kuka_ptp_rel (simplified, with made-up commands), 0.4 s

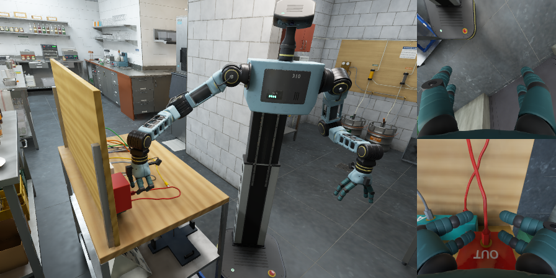R joints -1 55 3 73 54 -79 -58, 386 -576 979, 3 -4 -100, 74 67 0, 36, tips 19 -26 111, 19 26 110, -19 26 111, -19 -26 111. L joints -29 14 14 122 19 -96 -94, 272 338 953, 0 0 -100, 0 100 0, 112, tips 19 66 131, 19 -66 131, -19 -66 131, -19 66 131. Torso joints 927. Base. Camera 1129 -287 1540, -92 -3 -39, -6 100 5

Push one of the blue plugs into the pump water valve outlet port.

R: PTP_REL {A1 -20.17, A2 -1.39, A3 13.34, A4 24.59, A5 2.18, A6 -7.14, A7 16.55}
R: GRIP(35.9)
L: PTP_REL {A1 0.16, A2 0.02, A3 -0.08, A4 -0.11, A5 -0.04, A6 -0.07, A7 0.04}
